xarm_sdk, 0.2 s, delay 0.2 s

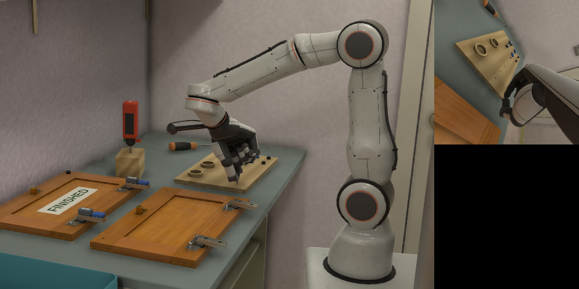R 373 -242 846, -34 4 -94, -16 -99 2, 0, tips 25 54 155, 27 77 158, 9 63 97, -14 58 87, -30 57 78. Camera 274 1383 1391, 10 -96 -26, -99 -11 3
arm.set_servo_cartesian([373.1, -242.0, 846.4, 179.0, 19.7, -9.7])
arm.set_gripper_position(0)
arm.move_thumb(24.7, 53.6, 155.2)
arm.move_index(26.7, 76.6, 157.6)
arm.move_middle(9.4, 62.6, 96.6)
arm.move_ring(-13.8, 58.4, 86.7)
arm.move_little(-30.0, 57.3, 78.5)

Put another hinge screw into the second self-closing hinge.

arm.set_servo_cartesian([372.8, -158.2, 846.0, 179.8, 20.3, -12.0])
arm.move_thumb(25.3, 57.1, 153.7)
arm.move_index(27.2, 73.5, 156.0)
arm.move_middle(9.4, 62.6, 96.5)
arm.move_ring(-13.9, 58.4, 86.7)
arm.move_little(-29.4, 57.4, 78.3)
